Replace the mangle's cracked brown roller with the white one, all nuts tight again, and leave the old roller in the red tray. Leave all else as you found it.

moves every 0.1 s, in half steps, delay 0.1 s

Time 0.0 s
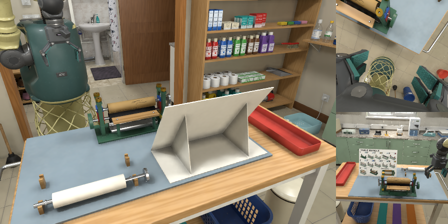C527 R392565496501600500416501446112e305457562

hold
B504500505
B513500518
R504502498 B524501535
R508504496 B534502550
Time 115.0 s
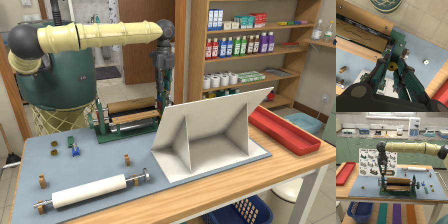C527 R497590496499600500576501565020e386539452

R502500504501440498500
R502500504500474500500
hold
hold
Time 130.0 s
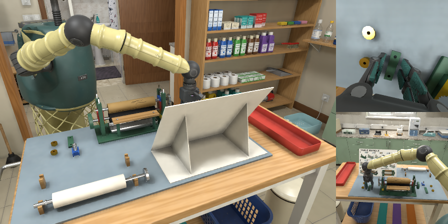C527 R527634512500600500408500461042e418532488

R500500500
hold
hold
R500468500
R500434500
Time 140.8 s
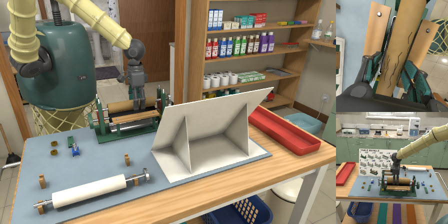C527 R468608491500600499461500592052e372479496

R500500500
hold
hold
R500496500
R500486500e500486500
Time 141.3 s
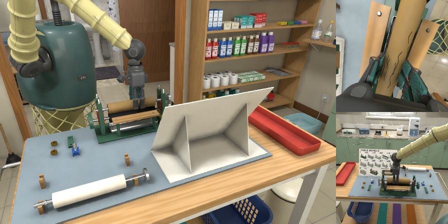C527 R468608491500600499461500592043e372479496

R500468500e500468500
R500452500e497456500
R499438502e493452505
R499444502e493454505
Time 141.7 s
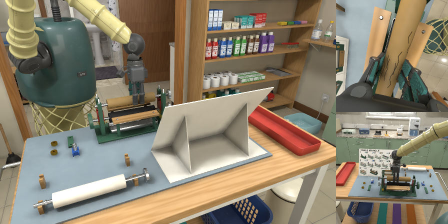C527 R468599490500600500461500592043e371471496

R502452501e499458502
R502458501e502460501
R500458500e502458501
R499454502e499456502
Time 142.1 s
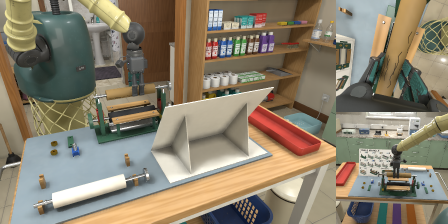C527 R469591490500600500461500592043e371464496

R499452502e499456502
R500454500e499456502
R500462500e503460500
R500474503e507468498
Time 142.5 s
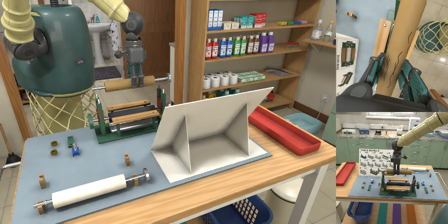C527 R469581490500600500461500592043e371453496

hold
hold
hold
hold
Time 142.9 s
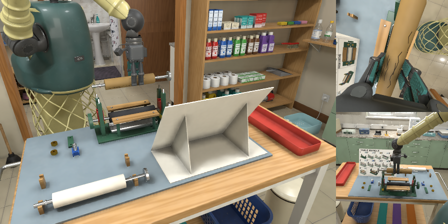C527 R469580491500600500461500592043e372451496

hold
B501500502
R500496500 B506500509
B513500522
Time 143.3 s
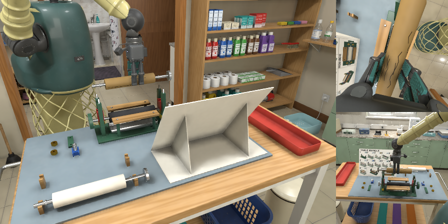C527 R470580491500600499460501592043e374451495

R506498500 B520501536
R506498502499498502500 B527501550
R506498505 B533502558
B538503568
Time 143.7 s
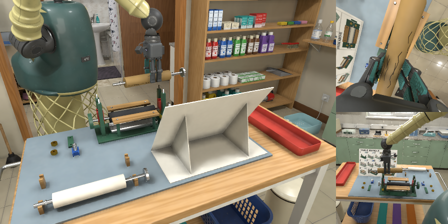C527 R490580502500600499449501586043e390451495

B541503572
B543503573
B542503573
B541503570
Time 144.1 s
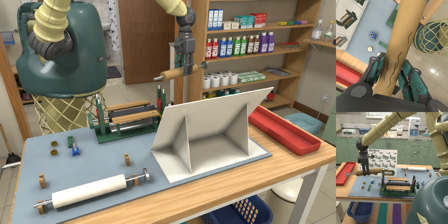C527 R529580532500600499430501571043e437451503

B538503564
B533502556
B526502545
B519501533
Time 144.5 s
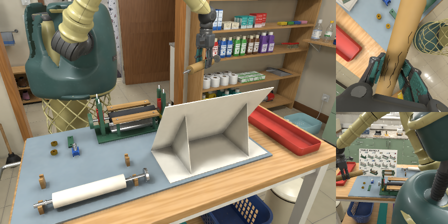C527 R550580557500600499419501559043e461451511

R494492498 B512501518
hold
R495494496
hold
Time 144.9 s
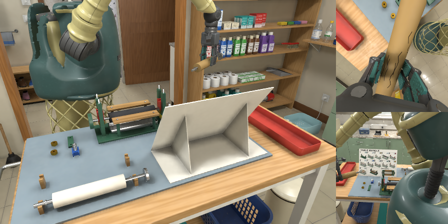C527 R555580564500600499417501555043e471451516

hold
hold
hold
hold
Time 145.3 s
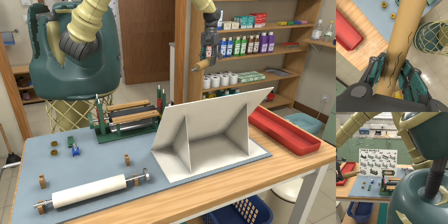C527 R555580564500600499417501555043e471451516

R519494477500490500500 B500500500
R546494452500480500500
R569500427499474502500e532542438
R579504415500468500500
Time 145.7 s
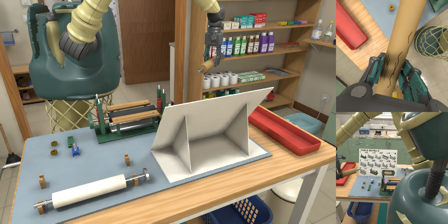C527 R562580557500600499412501547043e473453512

R583510413500466500500
R582512415500466500500
R582516415498466499500e539566444
R583518413498466499500
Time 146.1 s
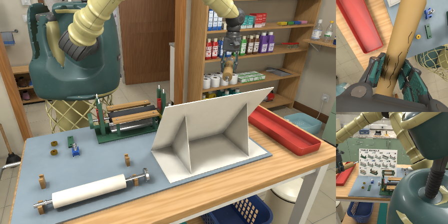C527 R582583536500600499402500519043e484470495

R582520412500466500500
R582520415500466500500
R582520418500466497500e541576467
R584522416500466497500e540580471
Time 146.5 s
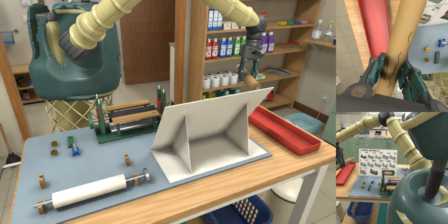C527 R601588518500600500400500493043e493486487

R583524413498466499500e544584482
R582528415498466499500
R573548428498468499500
R558568444498472499500
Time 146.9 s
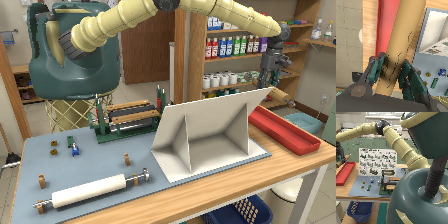C527 R618596500499600501405500469043e504505485

R533584470498482496500
R512586489498490496500e517552496
R499568502
R498546506
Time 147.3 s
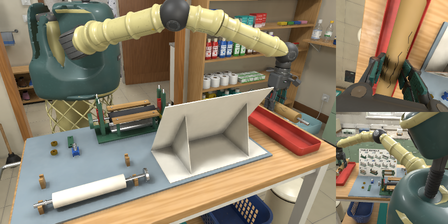C527 R622613495500600500408500460043e508517485

R500520506
R499506504
hold
hold
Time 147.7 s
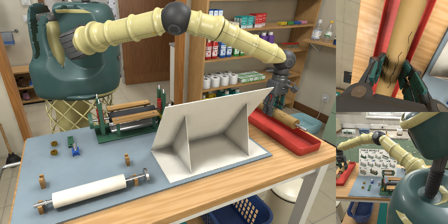C527 R623618495501600500408501460043e509520485

hold
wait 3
R497492503
hold
hold
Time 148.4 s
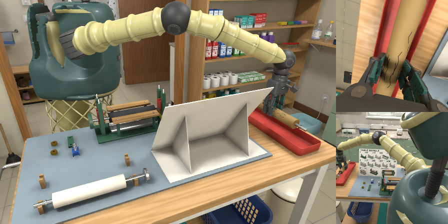C527 R622618496501600500408501460043e509520485

hold
R500522500
R502548501
R500560503
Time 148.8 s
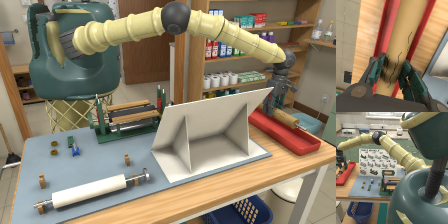C527 R622621496501600500408501460043e510523486

R500552503498502499500
R499538502e505526497
R497528503500500500515e503522497
R499514502500500500511
